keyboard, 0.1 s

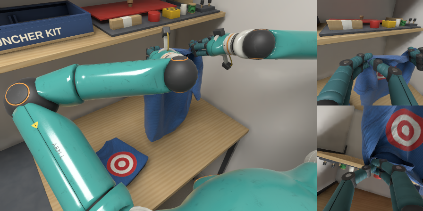R 141 263 648, -48 34 81, -75 31 -58, 0, tips 0 6 141, 12 9 144, -12 9 145. L 8 260 562, -18 24 95, 98 1 18, 0, tips 0 5 146, 12 -2 146, -12 -6 147. Base. Camera 738, 2 65 76, 100 -3 0

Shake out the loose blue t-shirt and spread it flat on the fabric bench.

-
